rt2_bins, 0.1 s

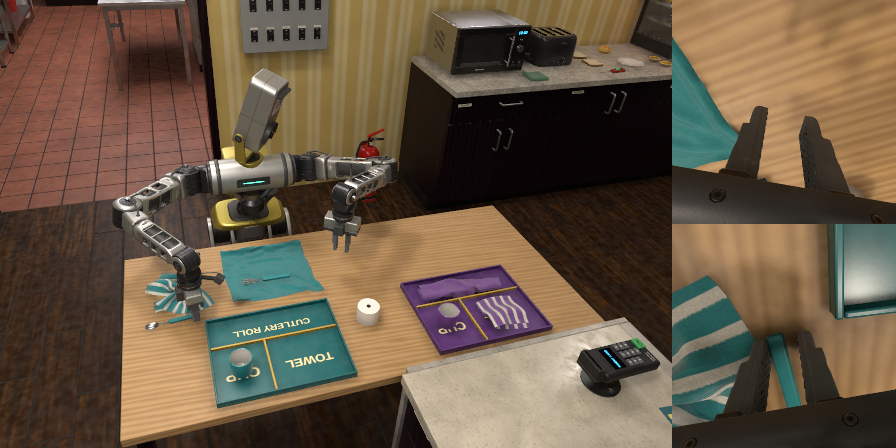R 519 -257 16, 0 0 -100, 100 10 0, 24. L 426 230 107, 0 1 -100, 57 82 0, 28. Base. Camera 1707 -229 1178, -77 26 -58, 29 95 4

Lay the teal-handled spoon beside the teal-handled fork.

0 128 128 128 128 128 128 211 128 128 128 128 128 128 189 128 128 128
